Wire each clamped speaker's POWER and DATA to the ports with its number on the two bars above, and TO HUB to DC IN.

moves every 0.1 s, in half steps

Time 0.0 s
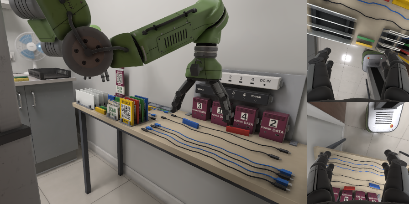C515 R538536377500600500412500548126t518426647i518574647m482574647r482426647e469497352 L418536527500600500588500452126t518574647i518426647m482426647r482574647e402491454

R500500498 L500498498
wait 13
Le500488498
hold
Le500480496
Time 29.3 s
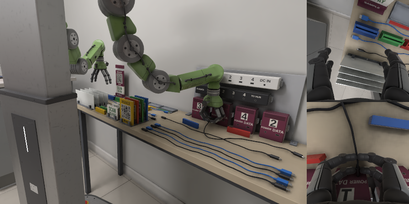C515 R581582478506600506428500569005t518489629i518509629m482512630r482487630e506525444 L405552597500600502589501455126t518574647i518426647m482426647r482574647e392519526

R500490498t500489502i500514502m500507501r500494501
R487474487498498502500t500496501i500508501m500504501
R474458476496494504500t500501500i500502500m500501500r500499500
R451454472494482505500t500502500i500499500
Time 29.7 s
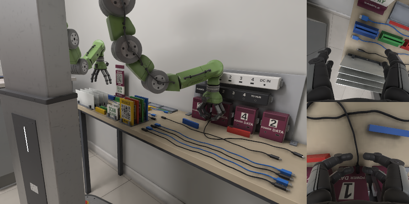C515 R578576475504600504426500567020t518483631i518518631m482517630r482482631e505525443 L406552598500600502589501455126t518574647i518426647m482426647r482574647e392519526

R433464474493468507500i500498500m500499500r500501500
R429480490494456505500
R433490510496448502500
R434496522498446502500
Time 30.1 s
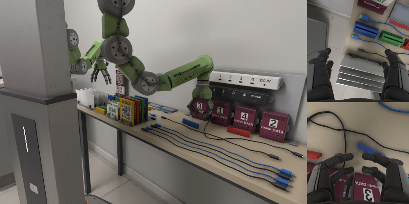C515 R563572474501600502408501538017t518484631i518517630m482517630r482483631e495526441 L405552597500600502589501455126t518574647i518426647m482426647r482574647e392519526

R436500528500446502500
R436500528500446502500
R436500530500446500500
R437500532500448500500
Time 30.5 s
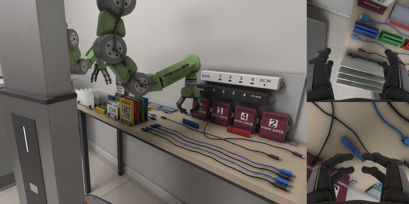C515 R549572481501600502400501499017t518484631i518517630m482516630r482483631e486527439 L405552598500600502589501455126t518574647i518426647m482426647r482574647e392519526

R437500532500448502500
R437502534500448502500
R439506535500448500500
R441508535502446500500
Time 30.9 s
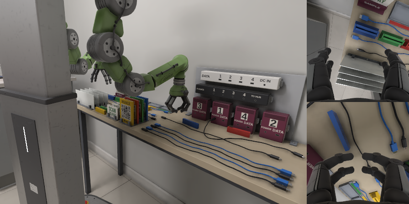C515 R536573488500600501408501460017t518484631i518517630m482516630r482483631e480528438 L405552598500600502589501455126t518574647i518426647m482426647r482574647e392519526

R442514531502448502500
R448524529500454502500
R456532524500460502500
R473536516502474500500
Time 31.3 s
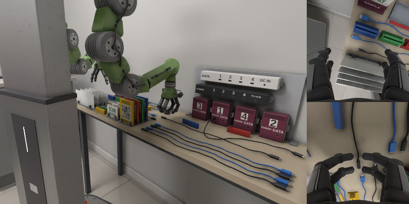C515 R525579494499600501426500433017t518484631i518517630m482516630r482483631e476529436 L405552598500600502589501455126t518574647i518426647m482426647r482574647e392519526

R487534507502486500500
R494522501
R498508498
hold
R500500498
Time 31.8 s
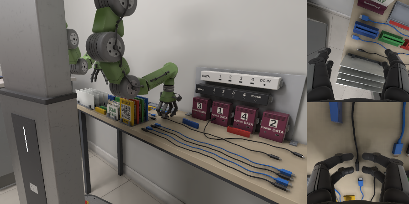C515 R524583495499600502429500430017t518484631i518517630m482516630r482483631e475530436 L405552598500600502589501455126t518574647i518426647m482426647r482574647e392519526

hold
hold
R500508500t500497500i500502500m500503500r500498500
R502516504
R502518502498500500500i500502500r500498500
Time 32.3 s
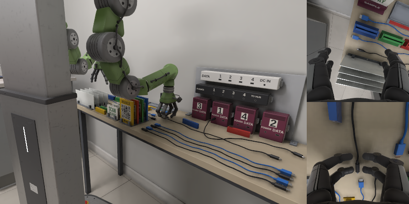C515 R525585496499600501428500430021t518481631i518518631m482518631r482482631e475530436 L405552598500600502589501455126t518574647i518426647m482426647r482574647e392519526

R500516500
R498514498
R500510498
R500506498
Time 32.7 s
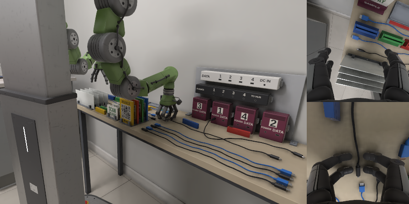C515 R525588496499600500429499430022t518481631i518519631m482519631r482481631e476531436 L405552598500600502589501455126t518574647i518426647m482426647r482574647e392519526

hold
hold
Rt500506500i500495500m500495500r500505500
hold
Rm500495500r500505500
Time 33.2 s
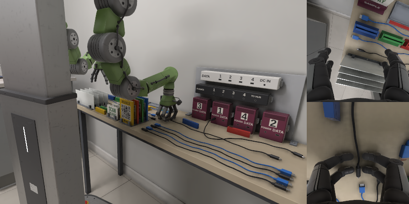C515 R525588496499600501429500430015t518485630i518516630m482516631r482484631e475531436 L405552598500600502589501455126t518574647i518426647m482426647r482574647e392519526

Rt500503500i500495500m500495500r500505500
Ri500495500m500495500r500505500
Rt500502500m500495500r500505500
Rt500503501i500495501m500501500r500499500
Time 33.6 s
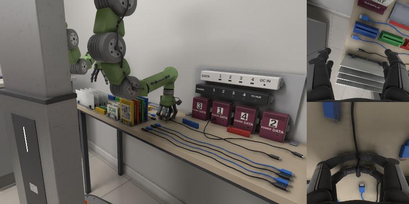C515 R524588496499600501429500430007t518488630i518511630m482513631r482488631e475531436 L405552598500600502589501455126t518574647i518426647m482426647r482574647e392519526

Rt500504500i500495500m500501499r500499499
Rt500504500i500495500
Rt500504500i500495500
Rt500504500i500495500
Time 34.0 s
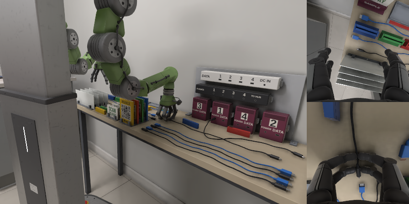C515 R524588496499600501428500430000t518491631i518508631m482514630r482486630e475531436 L405552597500600502589501455126t518574647i518426647m482426647r482574647e392519526

Rt500502499i500499499
Rt500507494i500487491m500488493r500512493
Rt500515488i500476481m500477484r500523484
Rt500520483i500470472m500471476r500529476
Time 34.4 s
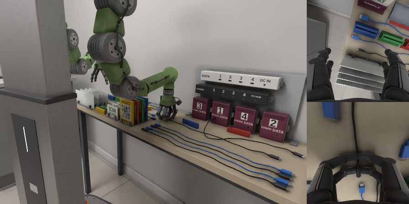C515 R524588496499600500429499430000t518494629i518504629m482511629r482489629e475531436 L405552598500600502589501455126t518574647i518426647m482426647r482574647e392519526

Rt500518486i500473476m500472479r500528479
Rr500528479
Ri500473477
hold
Rt500518486
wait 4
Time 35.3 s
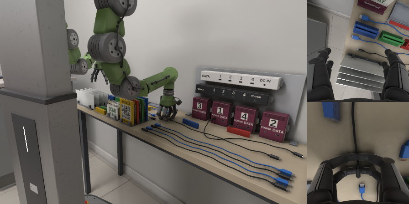C515 R524588496499600501429500430000t518495629i518504629m482510628r482489628e475531436 L405552598500600502589501455126t518574647i518426647m482426647r482574647e392519526

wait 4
Rm500472479
hold
hold
Ri500472476
R502484498500502500500
R502456496502504500500
R509442485502516500500
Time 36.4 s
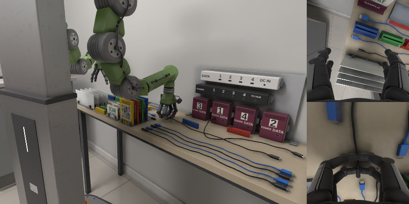C515 R525584496499600501428500431000t518495629i518504629m482510628r482489629e476530436 L405552598500600502589501455126t518574647i518426647m482426647r482574647e392519526

R519444468500536502500
R528454457498550502500
R530462455498556500500
R529472459500556500500
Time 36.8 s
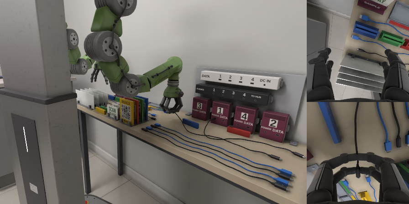C515 R529575489499600502411500454000t518495629i518504629m482510628r482489629e476528435 L405552597500600502589501455126t518574647i518426647m482426647r482574647e392519526

R525482468500556500500
R522492476498556500500
R523498482498556500500
R523500486498554500500
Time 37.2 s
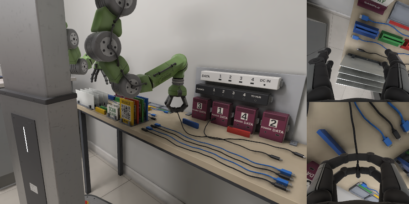C515 R535572483499600502400499499000t518495629i518504629m482510628r482489629e477529435 L405552598500600502589501455126t518574647i518426647m482426647r482574647e392519526

R523500488500554500500
R521504488500554500500
R523504492500556500500
R531510505500556500500
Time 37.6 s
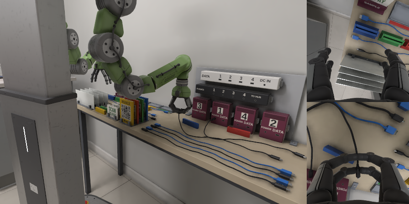C515 R540572481500600502406499535000t518495629i518504629m482510628r482489629e480530436 L405552598500600502589501455126t518574647i518426647m482426647r482574647e392519526

R540520525500554498500
R547530538502544498500
R550536548504530498500
R544534544504516498500
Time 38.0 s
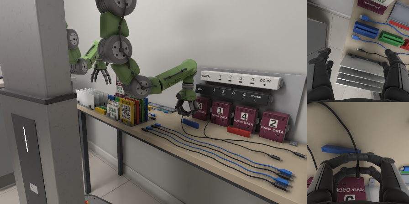C515 R550579488501600502426499567000t518495629i518504629m482510628r482489629e488530442 L405552598500600502589501455126t518574647i518426647m482426647r482574647e392519526

R533524535
R520514522
R507504507502500496500
hold
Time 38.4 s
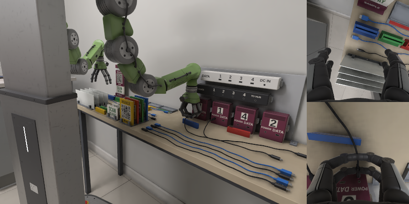C515 R556582494502600503428500569000t518495629i518504629m482510628r482489629e492530446 L406552598500600502589501455126t518574647i518426647m482426647r482574647e392519526

hold
hold
hold
hold
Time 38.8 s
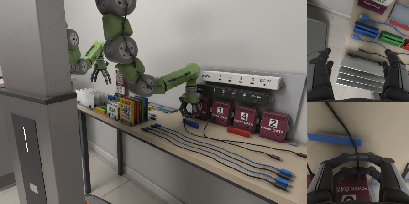C515 R555582494503600503428500569000t518495629i518504629m482510628r482489629e492530446 L405552597500600502589501455126t518574647i518426647m482426647r482574647e392519526

hold
hold
hold
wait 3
R503496506
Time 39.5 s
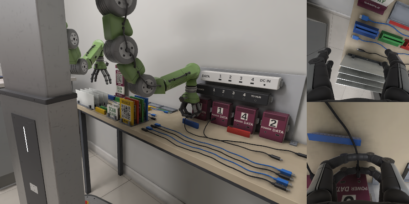C515 R555582494503600503428500569000t518495629i518504629m482510628r482489629e492530446 L405552598500600502589501455126t518574647i518426647m482426647r482574647e392519526

R507494511
R507498511
R505502506
R504504504
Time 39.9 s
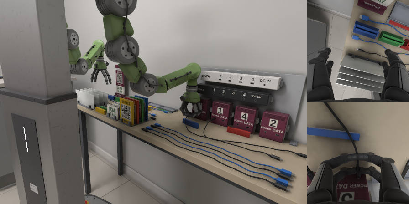C515 R557582496503600503428500569000t518495629i518504629m482510628r482489629e494529447 L405552598500600502589501455126t518574647i518426647m482426647r482574647e392519526

R506502503
R504500504
R504498504502500498500
R507496507504500498500
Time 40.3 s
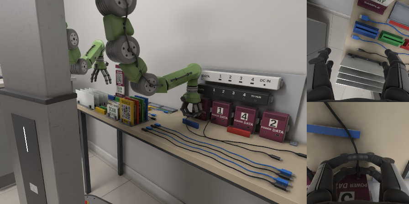C515 R558583497504600504428500569000t518495629i518504629m482510628r482489629e494529448 L405552597500600502589501455126t518574647i518426647m482426647r482574647e392519526

R509494509504500498500
R511494509504500498500
R513494511
R513494513502500498500m500472478
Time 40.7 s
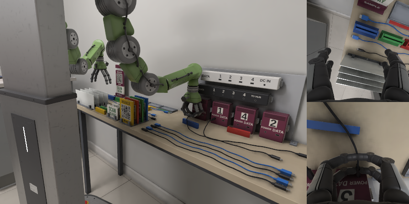C515 R559583498504600506428499569000t518495629i518504629m482510629r482489629e495529448 L405552597500600502589501455126t518574647i518426647m482426647r482574647e392519526

R511494513
Rr500529478
R513494511
hold
hold
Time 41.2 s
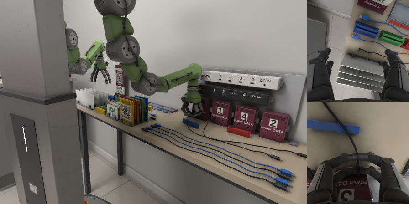C515 R559583498505600506428499570000t518495629i518504629m482510629r482489629e495528449 L405551597500600503589501455126t518574647i518426647m482426647r482574647e392519526

R508494505500498498500t500516488i500475480m500475481r500526481
R504494502t500506495i500488491m500486491r500515491
R502494500t500493501i500506500m500501500r500500499
R500496500t500489502i500512502m500506502r500495502
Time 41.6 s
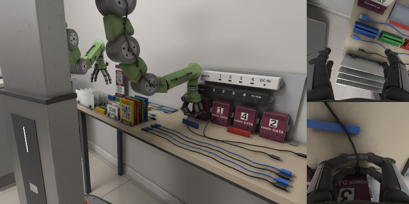C515 R559582498505600506428500569000t518491629i518506629m482511629r482488629e495529448 L405552598500600502589501455126t518574647i518426647m482426647r482574647e392519526

R500496500t500489502i500514502m500507502r500494502
R498492498i500513503m500507502r500495502
R487472487498500502500t500498501i500505501m500503501
R472454476496498504500i500500501r500499500
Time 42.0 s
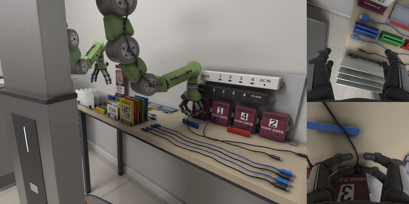C515 R557578497505600505428500569021t518482631i518519631m482518631r482482631e494529448 L406552598500600502589501455126t518574647i518426647m482426647r482574647e392519526

R443456491495498506500t500501500i500498500m500499500r500501500
R419466515493498507500
R416480550494498505500
R421494579
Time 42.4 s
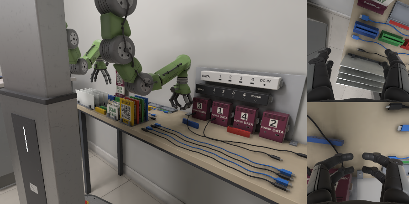C515 R542572503502600502427500568018t518483631i518517631m482517631r482483631e489529447 L405552597500600502589501455126t518574647i518426647m482426647r482574647e392519526

R428502593
R432508590
R441518577
R449530563
